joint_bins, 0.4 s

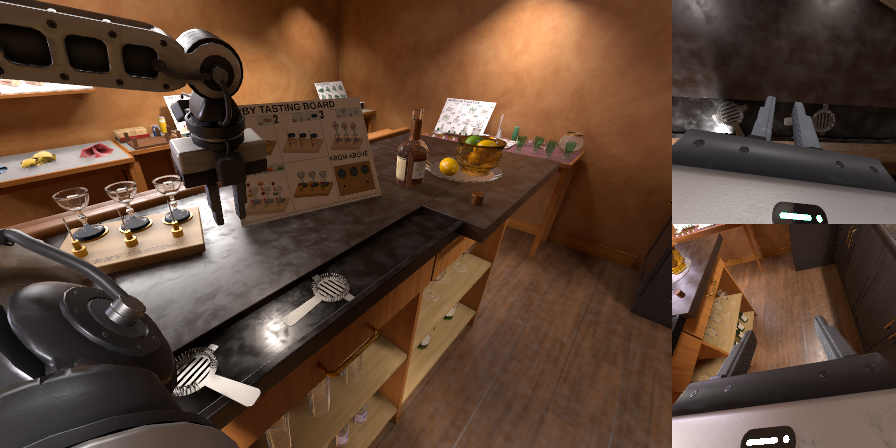R joints 112 64 -91 120 63 -64 -124, 531 -232 246, 84 12 -53, 14 -99 0, 76. L joints 34 131 -31 121 -69 81 91, 254 483 166, 3 20 -98, 99 -11 0, 23. Torso joints 484. Base. Head 48 30. Camera 102 67 383, 58 64 -50, 74 -67 0

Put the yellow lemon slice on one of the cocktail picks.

128 128 128 128 128 128 128 177 128 128 128 128 128 128 128 54 128 103 128 128 128 128
